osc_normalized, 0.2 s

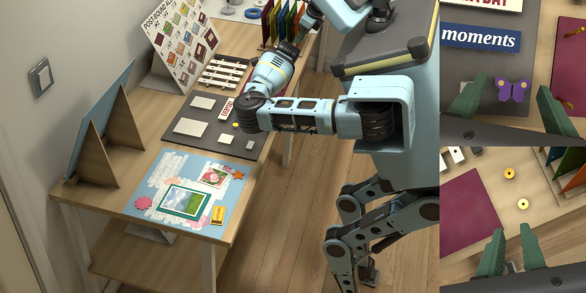R 413 -360 146, 36 -6 -93, -16 -99 1, 20. L 451 -69 57, 33 -2 -95, -7 -100 0, 64. Base. Camera 25 1365 1144, 29 -69 -66, -93 -38 -1

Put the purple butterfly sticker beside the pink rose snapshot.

[0.000, 0.000, 0.000, 0.000, 0.000, 0.000, 0.63, 0.032, -0.003, -0.089, 0.000, 0.000, 0.000, -0.16, 0.000, 0.000, 0.000]
